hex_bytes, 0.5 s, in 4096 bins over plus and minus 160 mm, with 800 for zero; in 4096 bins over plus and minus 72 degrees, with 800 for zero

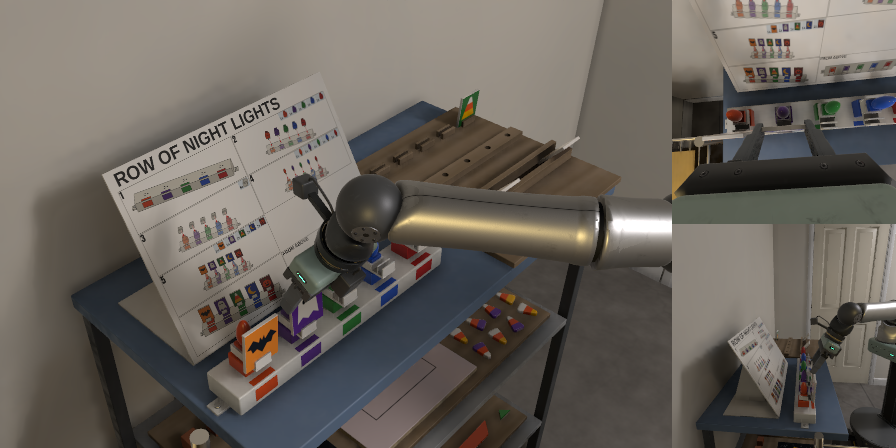R -42 706 778, -35 87 35, 70 -1 72, 57. Base. Camera 1703, 0 61 80, 100 0 0

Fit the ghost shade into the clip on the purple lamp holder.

7DA8058428008008008DE800800800
